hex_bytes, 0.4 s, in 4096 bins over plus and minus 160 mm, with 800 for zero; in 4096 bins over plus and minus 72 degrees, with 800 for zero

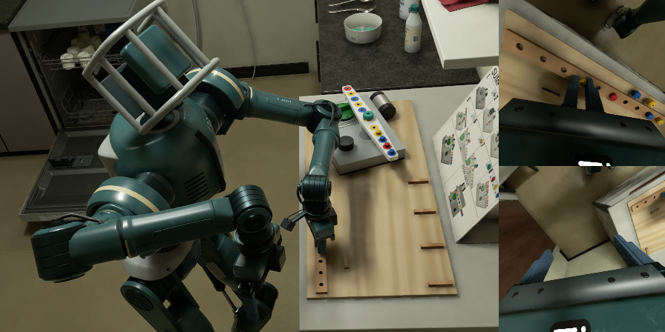R -88 897 672, 0 100 0, 36 0 93, 110. L 28 1198 1013, 0 100 0, -24 0 97, 13. Base. Camera 1236, -9 66 74, 99 13 0

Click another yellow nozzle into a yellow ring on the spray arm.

80080080080080080000061FA1F600800800800FEF800800800
